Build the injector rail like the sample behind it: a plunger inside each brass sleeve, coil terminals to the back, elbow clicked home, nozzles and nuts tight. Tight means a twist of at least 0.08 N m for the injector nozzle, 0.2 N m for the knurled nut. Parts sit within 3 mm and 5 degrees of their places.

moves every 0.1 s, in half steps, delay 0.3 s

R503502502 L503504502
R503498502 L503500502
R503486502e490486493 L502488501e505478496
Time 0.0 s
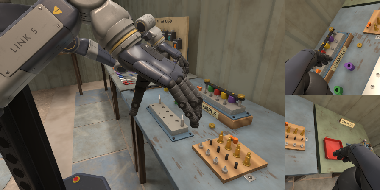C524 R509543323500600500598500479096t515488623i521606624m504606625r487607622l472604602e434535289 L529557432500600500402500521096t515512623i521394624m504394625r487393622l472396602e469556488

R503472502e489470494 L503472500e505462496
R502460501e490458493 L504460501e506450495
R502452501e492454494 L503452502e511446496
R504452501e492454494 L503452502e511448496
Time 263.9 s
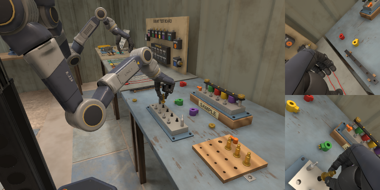C524 R520586431500600500587500550000t515536624i516558625m506545563r490543556l478541551e459562357 L470543514500600500401500484039t515480624i521425625m504426625r488425622l473423609e393546503

hold
hold
hold
R502512501
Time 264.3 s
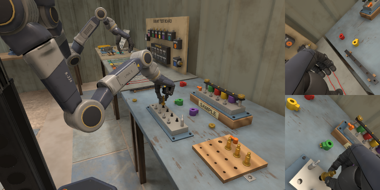C524 R520588431500600500587500550000t515536624i516558625m506545563r490543556l478541551e459562357 L470543514500600500401500484039t515480624i521425625m504426625r488425622l473423609e393546503

R502518501
R503518500498500499500
R504514501
R504512501
R503510500
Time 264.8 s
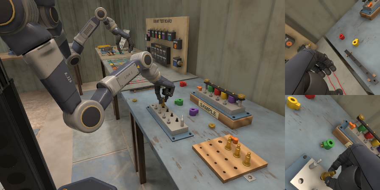C524 R520590431500600500587500550000t515536624i516558625m506545563r490543556l478541551e458563357 L470543514500600500401500484039t515480624i521425625m504426625r488425622l473423609e393546503

R503508500
hold
hold
hold
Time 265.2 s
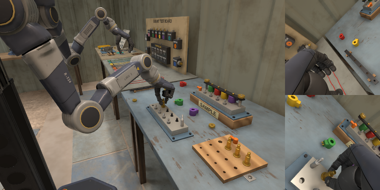C524 R520591431500600500587500550000t515536624i516558625m506545563r490543556l478541551e458563357 L470543514500600500401500484039t515480624i521425625m504426625r488425622l473423609e393546503

Rt501507498i501493498
Rt500501500i500499500
Rt500498500i500501500
Rt500497500i500502500
Rt500496500i499504500
Rt500493500i499507500m500500502r500499502l500500501
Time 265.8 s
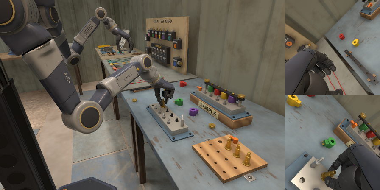C524 R520591431500600500587500550002t515535625i516559626m506545563r490543556l478541551e458563357 L470543514500600500401500484039t515480624i521425625m504426625r488425622l473423609e393546503

Rt500495500m500501504r500499504l500499503
Ri500503500m500499504
Rm500499507r500499507l501498505
Rm500499506r500499505l501500503
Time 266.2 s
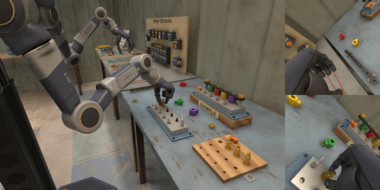C524 R520591431500600500587500550010t515529625i515564626m506545564r490542557l478541552e458563357 L470543514500600500401500484039t515480624i521425625m504426625r488425622l473423609e393546503

R503496500m500501504r500499505l500500503
R503482500m500500502l500500502
R512468487500502500500m500500502
R527460467l501499502
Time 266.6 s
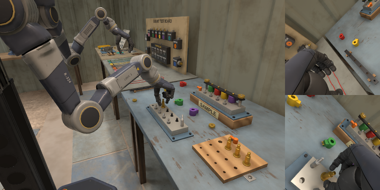C524 R520591431500600500587500550012t515528624i515566626m507544571r490541564l478540556e458563357 L470543514500600500401500484039t515480624i521425625m504426625r488425622l473423609e393546503

R545466439499506502500
R563484412500508503500m500500501
R577498393500508500500
R584504383500510500500
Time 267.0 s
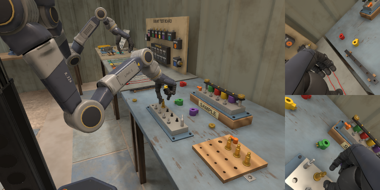C524 R523583426501600500588500548012t515528624i515566626m507544573r490540566l478539559e460562356 L470543514500600500401500484039t515480624i521425625m504426625r488425622l473423609e393546503

R585504381500510500500e500500470
R585504381500510500500e508496469
R585506381500510500500
R585504381500512500500
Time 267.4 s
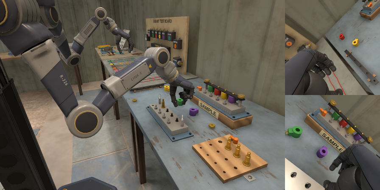C524 R539582403500600500591500542012t515528624i515566626m507544574r490540566l479539559e461562350 L470543513500600500401500484039t515480624i521425625m504426625r488425622l473423609e393546503

R579506389498510499500
R571514401498508499500
R554522423500508500500
R533528455
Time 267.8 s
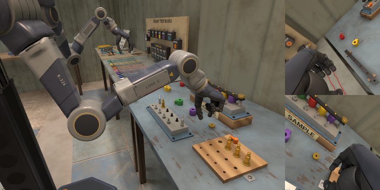C524 R557582377500600500594500534012t515528624i515566626m507544574r490540566l479539559e468558345 L470543513500600500401500484039t515480624i521425625m504426625r488425622l473423609e393546503

R517526480
hold
R506506499
hold
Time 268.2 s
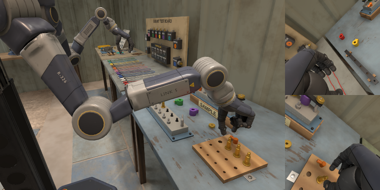C524 R566586363500600500595500530012t515528624i515566626m507544574r490540566l479539559e472555343 L470543513500600500401500484039t515480624i521425625m504426625r488425622l473423609e393546503

hold
R506510499
R506516499
R504526501
R504532501
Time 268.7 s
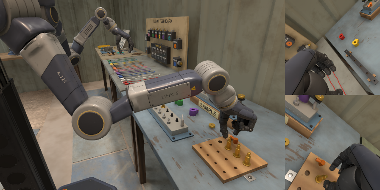C524 R567587363500600500595500530012t515528624i515566626m507544574r490540566l479539559e472555343 L470543513500600500401500484039t515480624i521425625m504426625r488425622l473423609e393546503

R506532499
R504530498
R503524500
R504518501
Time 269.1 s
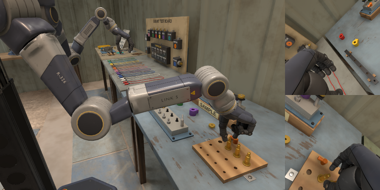C524 R567591363500600500595500530012t515528624i515566626m507544574r490540566l479539559e471556343 L470543513500600500401500484039t515480624i521425625m504426625r488425622l473423609e393546503

R506512499
R506508499
hold
hold
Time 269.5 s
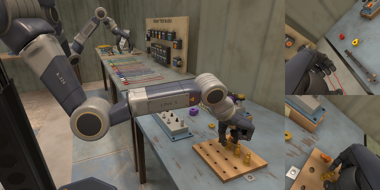C524 R567595363500600500595500530012t515528624i515566626m507544574r490540566l479539559e470556343 L470543513500600500401500484039t515480624i521425625m504426625r488425622l473423609e393546503

Rt500505500i500494500
hold
Rt500505500i500493500
Rt500505500i501493500
Rt500505500i501493500
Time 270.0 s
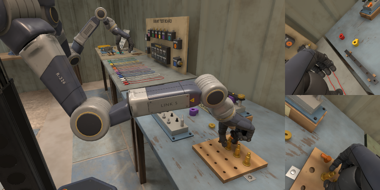C524 R567595363500600500595500530007t515531625i515562626m507544574r490540566l479539559e470556343 L470543513500600500401500484039t515480624i521425625m504426625r488425622l473423609e393546503

Rt500501500
Rt501506498i501493497m500500499
Rt501511496i502488495m500500497r500500497l500500498
R503504500t502516494i503486493l501500497
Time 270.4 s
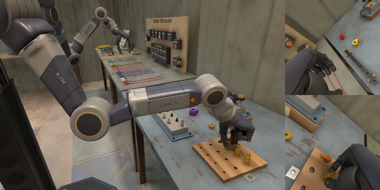C524 R567595363500600500595500530003t515533625i516558627m507544574r490540566l479539559e470556343 L470543513500600500401500484039t515480624i521425625m504426625r488425622l473423609e393546503

R503492500m500500497
R504474501t502516495i503485495m500500497r500500497l501501497
R502452504t502514496i502485495m500500497
R496438512m500500497r500500497l500500498
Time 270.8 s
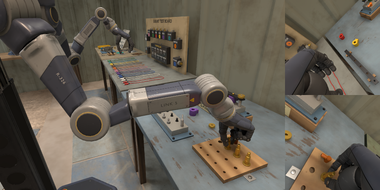C524 R567594363500600500595500530001t515535624i517557625m507544571r490540563l479539557e470556343 L470543513500600500401500484039t515480624i521425625m504426625r488425622l473423609e393546503

R479450535500498500500i501484494m500500497r500500497l500500498
R460472560
R441490586499496502500m500500497r500501497l500501498
R430500602499494502500e447528515
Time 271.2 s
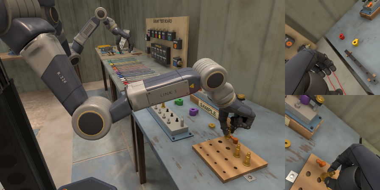C524 R564582366501600500595500531001t515535624i517557626m507544567r491540560l479540554e471556344 L470543513500600500401500484039t515480624i521425625m504426625r488425622l473423609e393546503

R424504610502494501500
R422506612502494501500t502515495m500501498r499501499l500501499
R422506612500494500500
R424504610500494500500
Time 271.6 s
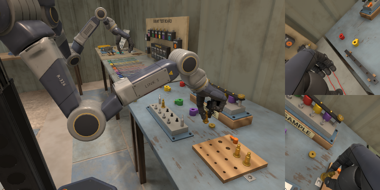C524 R549581387500600500594500534001t515534624i516556626m507544565r491541557l479541552e463561348 L470543514500600500401500484039t515480624i521425625m504426625r488425622l473423609e393546503

R428504604502494501500r500501499
R437504592500494503500
R456504567
R475504541
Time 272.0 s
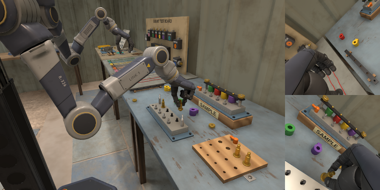C524 R531581411501600500592499538001t515535624i516556626m507545563r490542557l478541551e458563353 L470543514500600500401500484039t515480624i521425625m504426625r488425622l473423609e393546503

R491506518
hold
hold
R504514498502498501500
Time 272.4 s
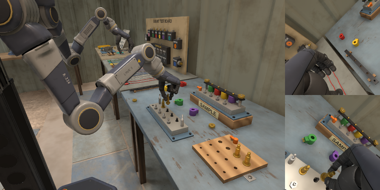C524 R524581421500600499592500539001t515535624i516556626m507545563r490542556l478541551e459562356 L470543514500600500401500484039t515480624i521425625m504426625r488425622l473423609e394546503

R504526498
R503528500
R503520500
R503516500
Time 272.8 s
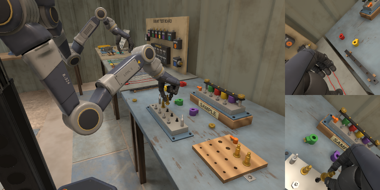C524 R524583421499600500592500540001t515535624i516556626m507545563r490542556l478541551e457563355 L470543513500600500401500484039t515480624i521425625m504426625r488425622l473423609e393546503

R503514500
R503514500
R504514501
hold
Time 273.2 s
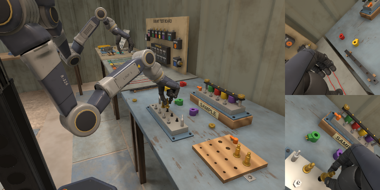C524 R524586421500600500592500540001t515535624i516556626m507545563r490542556l478541551e456563355 L470543514500600500401500484039t515480624i521425625m504426625r488425622l473423609e393546503

R503506500
hold
hold
R504508501
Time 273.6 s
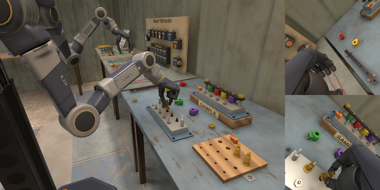C524 R524588421500600500592500540001t515535624i516556626m507545563r490542556l478541551e455564355 L470543514500600500401500484039t515480624i521425625m504426625r488425622l473423609e393546503

R504514501
R503516500498500499500
R503514500
R503514500
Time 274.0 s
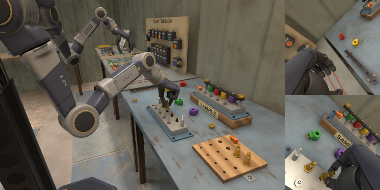C524 R524589421500600500592500540001t515535624i516556626m507545563r490542556l478541551e455564355 L470543514500600500401500484039t515480624i521425625m504426625r488425622l473423609e393546503

R503514500
hold
hold
hold
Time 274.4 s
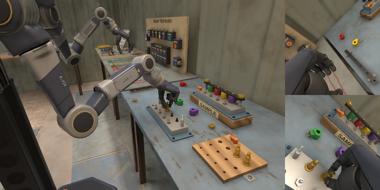C524 R524591421500600499592500540001t515535624i516556626m507545563r490542556l478541551e454564354 L470543514500600500401500484039t515480624i521425625m504426625r488425622l473423609e393546503

R504504501t501508498i501492498
Rt500499500i500499500
Rt500498500i500501500
Rt500497500i500502500
Rt500497500i499504500
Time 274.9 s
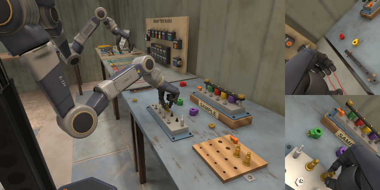C524 R524591421500600499592500540002t515534624i516557626m507545563r490542556l478541551e454564354 L470543514500600500401500484039t515480624i521425625m504426625r488425622l473423609e393546503

Rt500493500i499510499m500500502r500499502l500499502
Rt500495500i499508499m500501504r500497503l500499504
Rt500498500m500500505r500498506l500499503
Rm499498508r500499504l501499505
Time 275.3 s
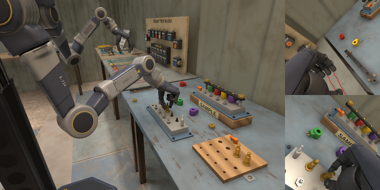C524 R524591421500600499592500540007t515531625i515560626m507545563r490542556l478541551e454564354 L470543514500600500401500484039t515480624i521425625m504426625r488425622l473423609e393546503

Rm500497505r500500503
R503496500i500499500m500499504r500500502l501499504
R503482500m500500502r500500502l500500502
R511464488r500500502
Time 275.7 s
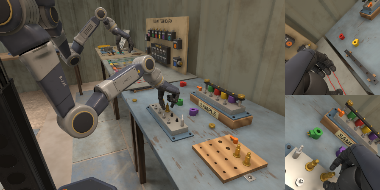C524 R524591421500600499592500540013t515527625i515567625m506544570r490540562l479540556e454564354 L470543514500600500401500484039t515480624i521425625m504426625r488425622l473423609e393546503

R525446469500502500500m500500502r500500502l500500501
R546448442500506500500r500500502
R563470415502508501500e502500477
R576490394502510501500
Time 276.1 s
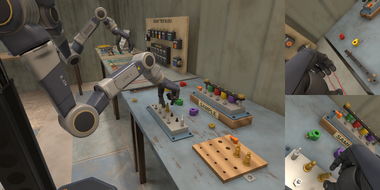C524 R525585419500600500592500540013t515527625i515567625m506543573r490540564l479539559e457563355 L470543514500600500401500484039t515480624i521425625m504426625r488425622l473423609e393546503

R582500386500510500500
R583502385500510500500
R584504383500510500500
R586506384498510499500
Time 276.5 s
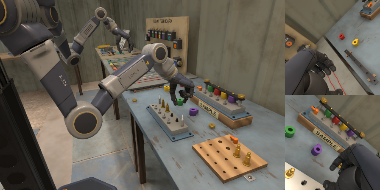C524 R538578400500600501594500534012t515527625i515566625m507543574r490540566l479539559e460562350 L470543513500600500401500484039t515480624i521425625m504426625r488425622l473423609e394546503

R586506384498510499500
R578514391500510500500
R570532402500510500500
R553542428
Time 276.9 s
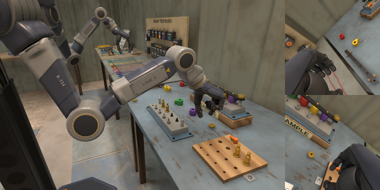C524 R556578374500600500596500527012t515527625i515566625m507543574r490540566l479539559e468558345 L470543514500600500401500484039t515480624i521425625m504426625r488425622l473423609e393546503

R534540458500504500500
R519528481
R509514494
hold
